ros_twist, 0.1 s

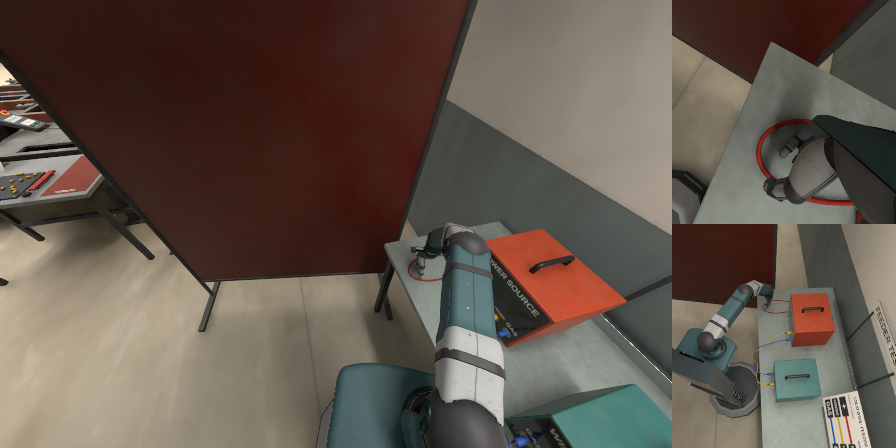R 633 -87 827, -55 -2 -84, 84 1 -55, 21, tips 16 22 124, 16 72 125, 6 44 74. Base. Camera 18 188 1749, 67 13 -73, 19 -98 0

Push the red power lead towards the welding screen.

twist: {linear: {x: -0.015, y: 0.078, z: 0.002}, angular: {x: 0.00, y: -0.01, z: 0.09}}
gripper: {position: 0.021}
thumb: {thumb_x: 0.000, thumb_y: 0.000, thumb_z: 0.000}
index: {index_x: 0.000, index_y: 0.000, index_z: 0.000}
middle: {middle_x: 0.000, middle_y: 0.000, middle_z: 0.000}
cmd_vel: {linear: {x: 0.000, y: 0.000}, angular: {z: 0.00}}
